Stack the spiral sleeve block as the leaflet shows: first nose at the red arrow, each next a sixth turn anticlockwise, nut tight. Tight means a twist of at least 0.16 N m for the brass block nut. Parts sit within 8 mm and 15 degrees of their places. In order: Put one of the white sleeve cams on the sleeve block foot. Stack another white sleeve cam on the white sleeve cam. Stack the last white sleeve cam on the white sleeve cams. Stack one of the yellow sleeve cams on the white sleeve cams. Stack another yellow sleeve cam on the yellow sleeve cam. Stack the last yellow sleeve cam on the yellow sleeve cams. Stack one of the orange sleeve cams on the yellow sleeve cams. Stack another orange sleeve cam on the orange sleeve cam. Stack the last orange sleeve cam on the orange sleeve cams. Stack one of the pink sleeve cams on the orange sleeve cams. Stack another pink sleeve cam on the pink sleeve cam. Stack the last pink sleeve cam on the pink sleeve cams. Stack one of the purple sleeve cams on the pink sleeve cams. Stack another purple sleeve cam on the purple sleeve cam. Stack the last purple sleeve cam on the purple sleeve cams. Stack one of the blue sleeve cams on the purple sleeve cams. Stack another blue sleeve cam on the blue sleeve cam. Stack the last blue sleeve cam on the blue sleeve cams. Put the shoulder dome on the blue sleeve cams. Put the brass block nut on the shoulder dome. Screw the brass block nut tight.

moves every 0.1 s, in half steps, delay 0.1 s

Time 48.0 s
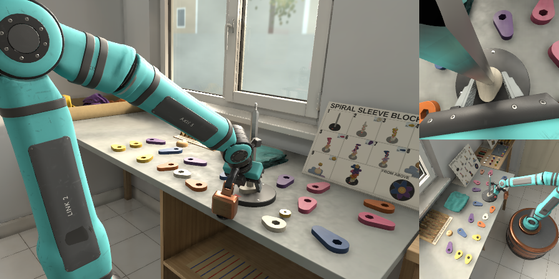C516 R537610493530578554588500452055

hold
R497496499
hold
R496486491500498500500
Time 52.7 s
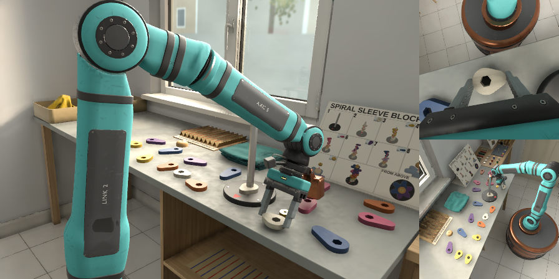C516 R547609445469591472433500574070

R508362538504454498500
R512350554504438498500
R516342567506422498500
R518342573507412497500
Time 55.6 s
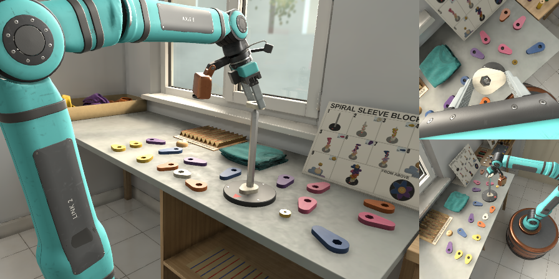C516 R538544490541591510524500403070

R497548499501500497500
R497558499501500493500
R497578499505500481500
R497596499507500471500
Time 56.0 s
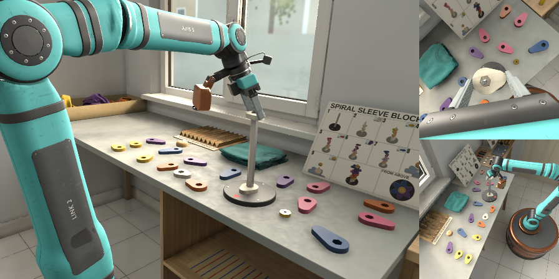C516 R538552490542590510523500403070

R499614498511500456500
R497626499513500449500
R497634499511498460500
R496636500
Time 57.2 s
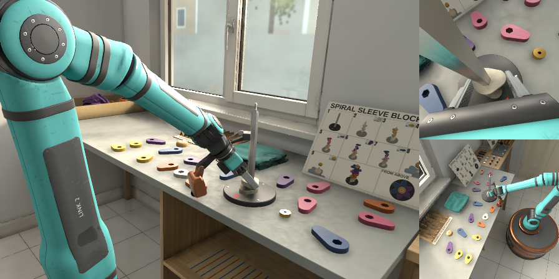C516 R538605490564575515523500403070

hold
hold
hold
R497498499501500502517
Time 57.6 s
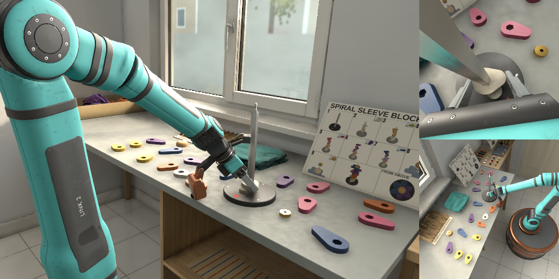C516 R538607490564576515523500403070

hold
hold
hold
R488488498
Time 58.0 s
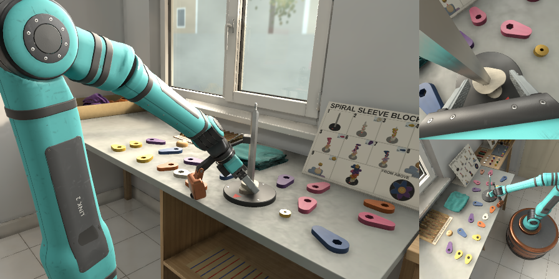C516 R537607490563576515523500403087

R471472499498502501500
R444460511499512503500
R414458533499526507500
R390466558499542513500
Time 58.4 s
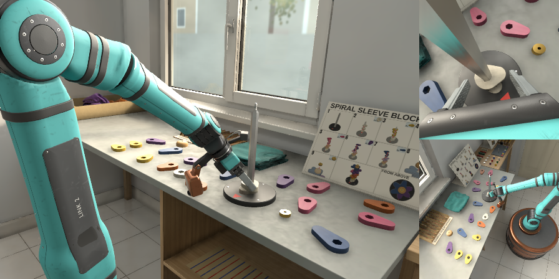C516 R532603491563577513520500402087

R375476580499552518500
R367482590500558520485
R361486597500562520500
R359486598502562521500
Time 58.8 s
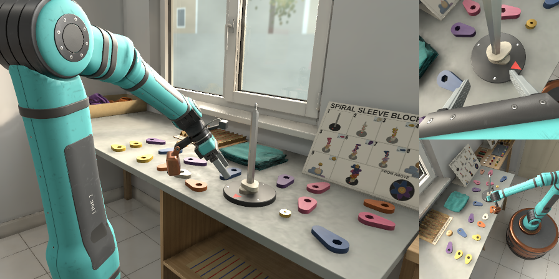C516 R516599501558581498496500400085

R357486599504564520500
R361492597506562519500
R368504592508560518500
R389520576506550515500
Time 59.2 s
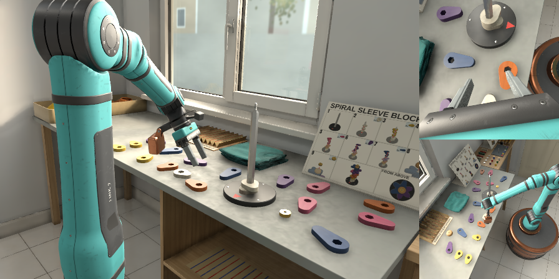C516 R493597517546587482462500407072

R427536549505532511500
R463540525502518506500
R486528508
hold
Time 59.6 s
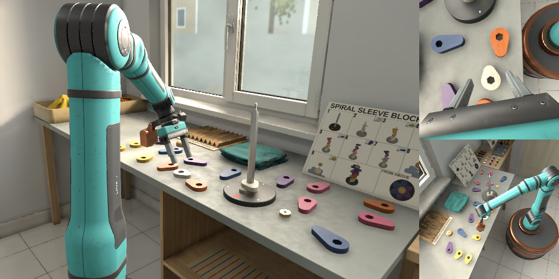C516 R479603527535590475442500418072

hold
R499500498
hold
hold
hold
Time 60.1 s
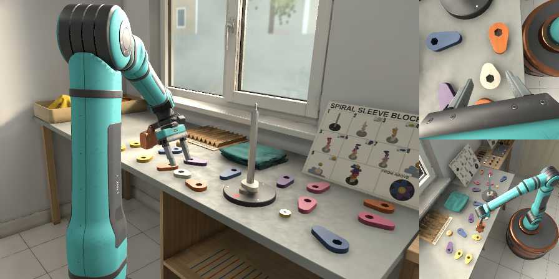C516 R479604528535590475442500419072

R501496497
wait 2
R501516497
R501536497501502502500
R501550497
R501550497
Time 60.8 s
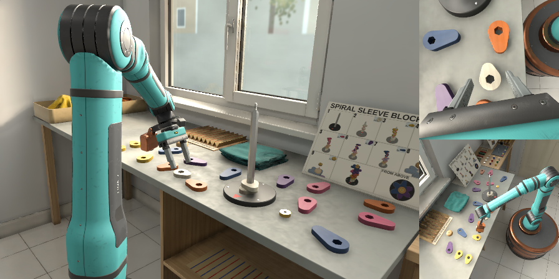C516 R479609528534591475441499419072

R498540496502502499500
R499528498502502499476
R499514498
hold
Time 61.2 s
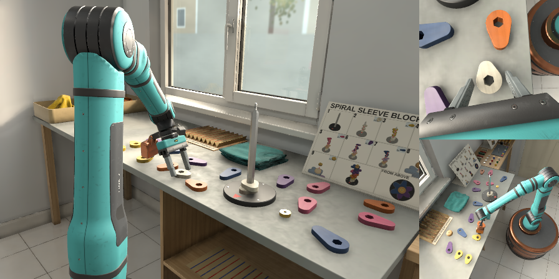C516 R479614528534591475441500420058

hold
R501498497
R501482497
R503462497500498500500
R511426491500496500500
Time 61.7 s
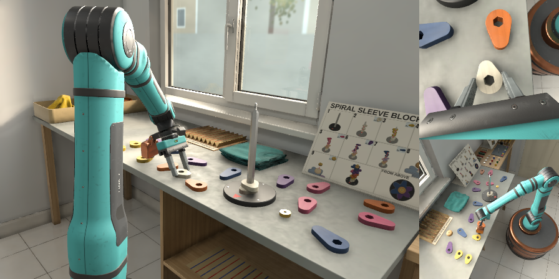C516 R479613528534591475440500420055

R525396483500494500500
R544372470499492498500
R562358458499488498500
R574354450499486498500
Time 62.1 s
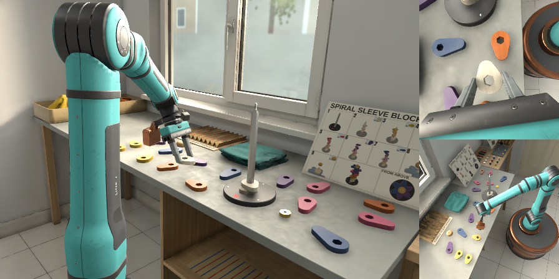C516 R485595524535591476444500417055

R579354446499484498500
R583354445498484496500
R583354445498484496500
R585356444498484496500
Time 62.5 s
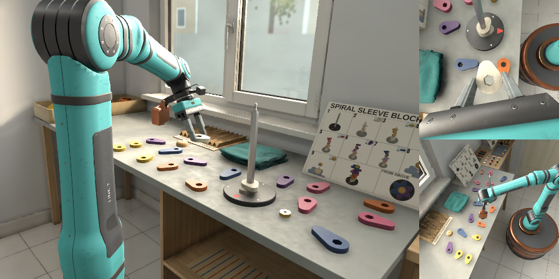C516 R498571516537590479452500412055

R585356444498484496500
R587356443498484496500
R588358442498484496500
R594366440499484498500
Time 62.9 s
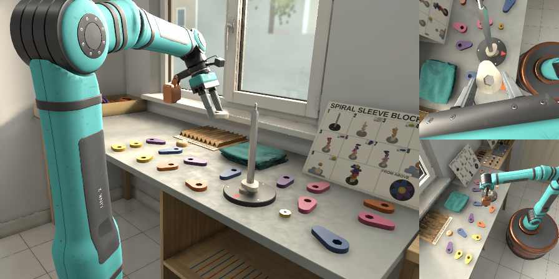C516 R512549507540590483461500408055

R600378435499484498500
R610412431500484500500
R611450430501484502500
R593490443501488502500
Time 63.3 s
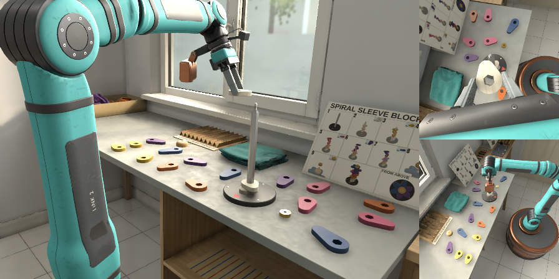C516 R526533498541590486468500405055

R565518459501492502500
R535522476
R515516489
hold
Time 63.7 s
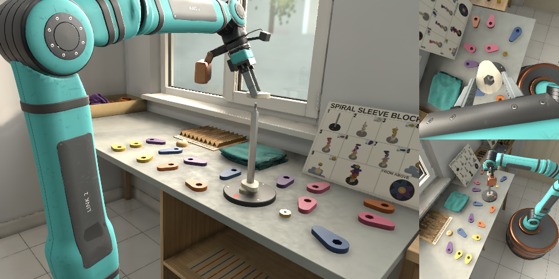C516 R537535492540591488473500404055

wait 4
R497498499
hold
hold
R497522499
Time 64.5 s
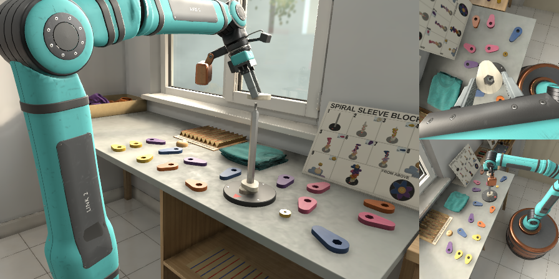C516 R537536492540591488473500404055

R497544499
R497558499
R499556498
R499548498500498500500
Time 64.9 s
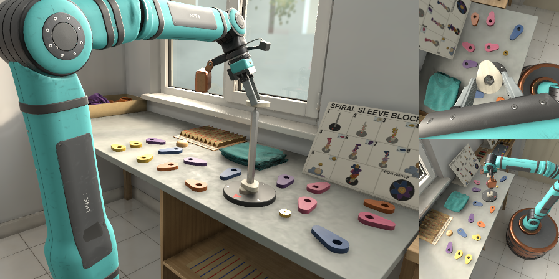C516 R537543492540591488473500404055

R499544498
R499552498498500496500
R497566499498500490500
R497592499494500476500
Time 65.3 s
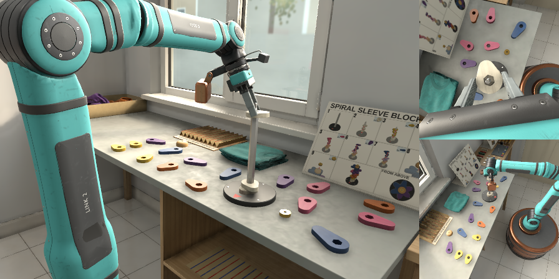C516 R537552492542590488473500404055

R497614499490500463500
R497634499487500455500
R497648499487498455504
R497656499491498469500
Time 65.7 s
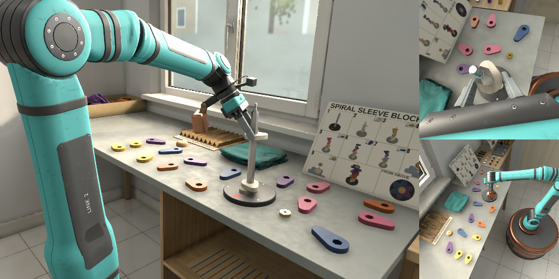C516 R537572492561577482472499404055

R497656499
R497640499501498497500
R497618499503500507500
R497584499504500509500
